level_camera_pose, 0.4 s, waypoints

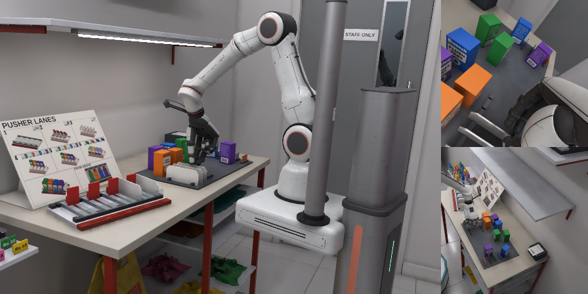R -82 424 1621, -10 98 -19, 46 21 86, 13, tips 21 50 177, 34 83 178, 9 84 178, -14 57 94, -30 55 84. Base. Camera 513, 1 22 98, 100 -5 0
R480606655490598481546521586013t500500500i500500500m500500500r500500500l500500500 B500500500

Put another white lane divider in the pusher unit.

R480613655490598482546521586013i500501500m500501500l501500500
